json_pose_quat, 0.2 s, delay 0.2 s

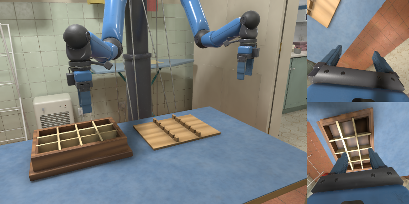R 425 -551 1000, 1 0 -100, 98 -21 1, 63. L 575 111 1037, 0 0 -100, -28 96 0, 94. Camera 1163 -796 1252, -77 55 -31, 59 81 -3
{"right": {"position": [0.425, -0.551, 1.000], "rotation": [0.004, 0.776, 0.630, 0.001], "gripper": 0.063}, "left": {"position": [0.575, 0.111, 1.037], "rotation": [0.000, -0.140, 0.990, 0.000], "gripper": 0.094}}

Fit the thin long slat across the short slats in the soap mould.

{"right": {"position": [0.425, -0.551, 1.011], "rotation": [0.001, 0.776, 0.630, 0.000], "gripper": 0.094}}
